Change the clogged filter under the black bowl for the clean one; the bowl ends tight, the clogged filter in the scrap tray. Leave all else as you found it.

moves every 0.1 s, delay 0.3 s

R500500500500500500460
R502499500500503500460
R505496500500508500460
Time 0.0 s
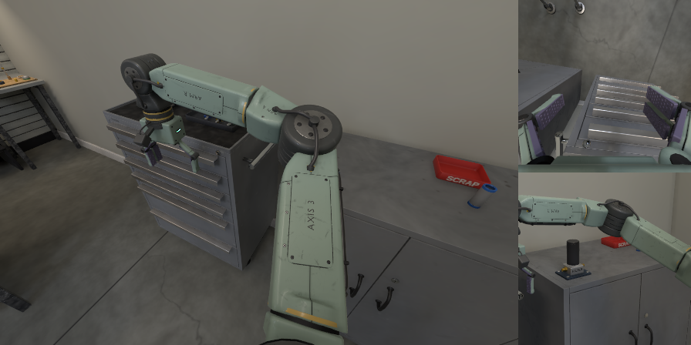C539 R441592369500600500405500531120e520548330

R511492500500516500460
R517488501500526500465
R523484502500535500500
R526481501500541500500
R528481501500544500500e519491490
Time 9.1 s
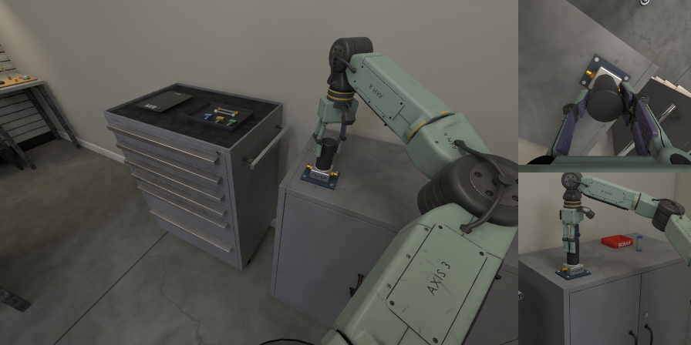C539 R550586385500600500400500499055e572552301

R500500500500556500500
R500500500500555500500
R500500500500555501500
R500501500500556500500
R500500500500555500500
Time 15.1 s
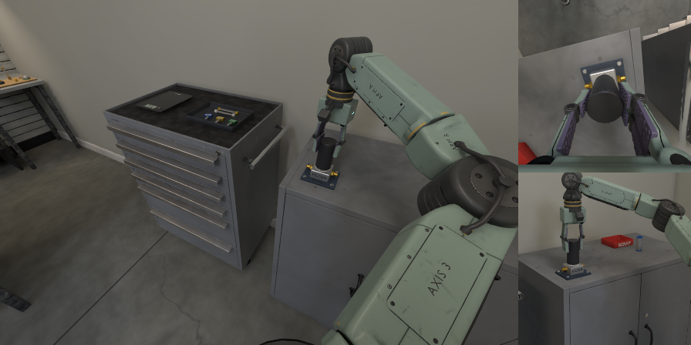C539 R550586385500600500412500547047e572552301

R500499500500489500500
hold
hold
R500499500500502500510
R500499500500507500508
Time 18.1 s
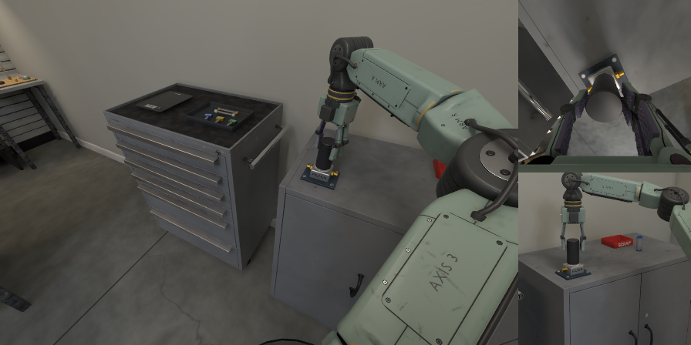C539 R550586385500600500540500408055e569541298

R500500500500554500500e497493499
R500499500500555500500
R500500500500551500500
R500500500500532500500
R500500500500512500500
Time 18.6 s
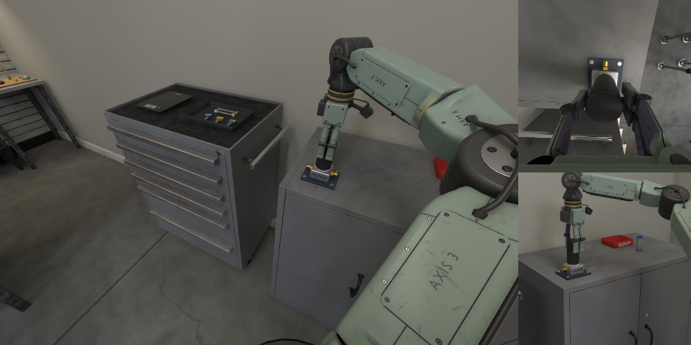C539 R550586385500600500441500419055e568539297

hold
hold
R500500500500498500484
R500500500500492500500
R500500500500474500500
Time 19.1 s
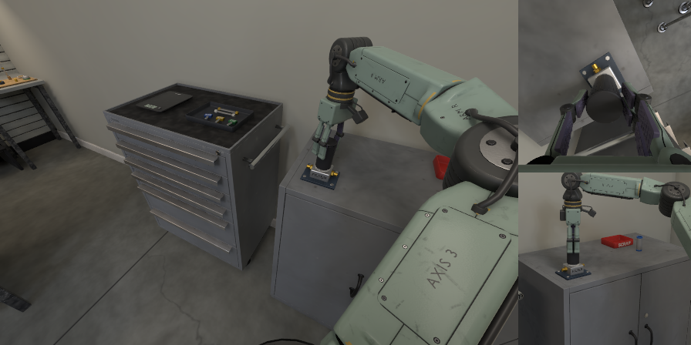C539 R550586385500600500415500448055e567537297

R500500500500456500500
R500500500500447500500
R500500500500446500500
R500499500500444500500
R500499500500445500500
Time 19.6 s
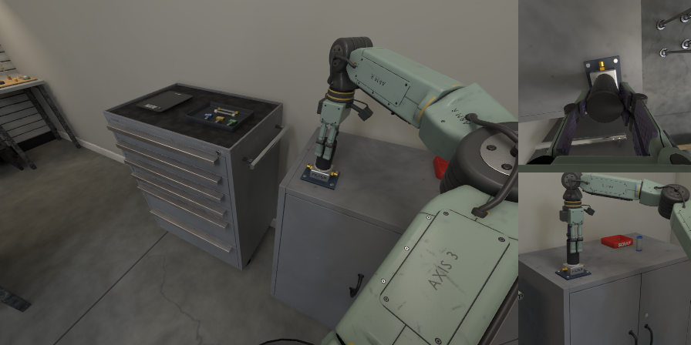C539 R550586385500600500457500410047e569540297

R500499500500445500500
R500499500500445500490
R500499499500445500500
R500499499500445500500
R500499499500444500500
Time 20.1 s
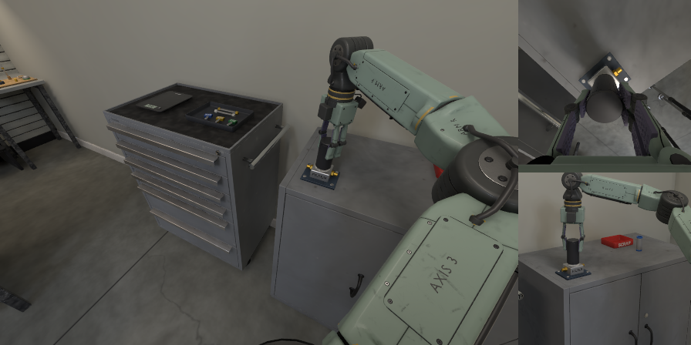C539 R550586385500600500556500417047e571546299

R500499499500445500500
R500499499500445500500
R500499499500444500500
R500499499500444500500
R500499499500446500500
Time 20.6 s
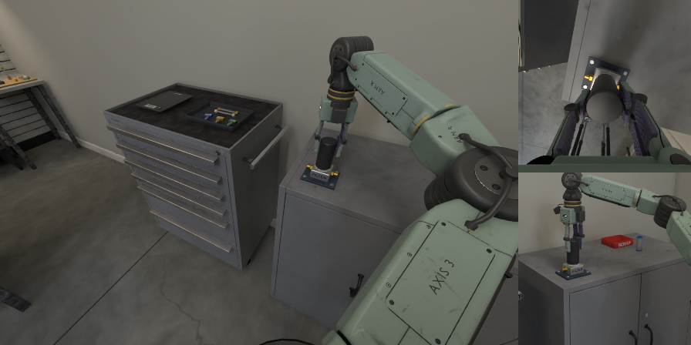C539 R550586385500600500600500505047e571550300

R500499499500445500500
R500499499500444500500e500498499
R501499499500444500500
R501499499500445500500
R501499499500445500500
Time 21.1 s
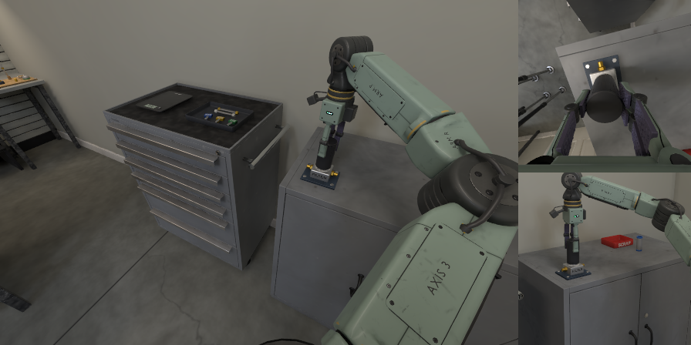C539 R550586385500600500546500589047e572552301

R501499500500446500500e500500499
R501499500500445500500e499493497
R501499500500445500500
R501499500500445500500
R501499500500444500500
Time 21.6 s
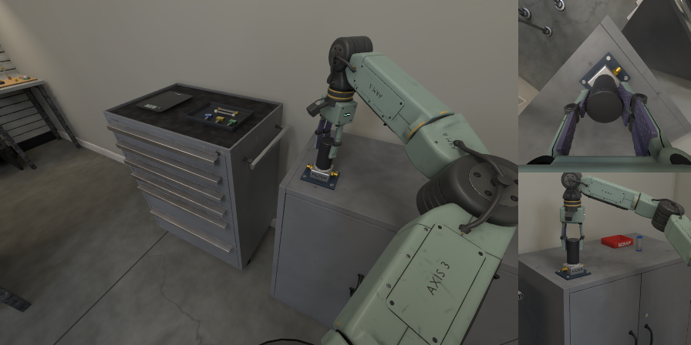C539 R550586385500600500448500585047e572552302

R501499500500445500500
R501499500500449500500
R501499500500468501500
R500499500500489501500
hold
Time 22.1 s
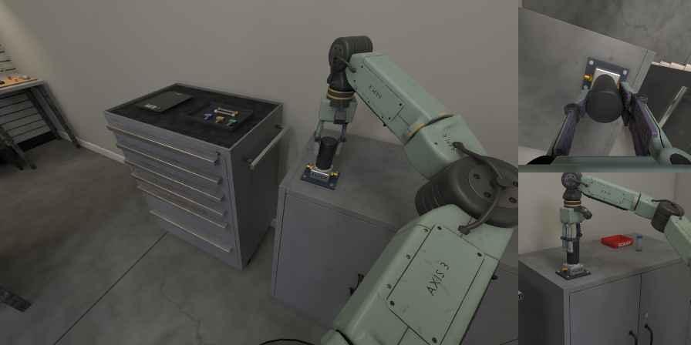C539 R550586385500600500400500500047e572554302

hold
R500499500500503500510
R501499500500508500508
R500499500500526501500
R500500500500545501500
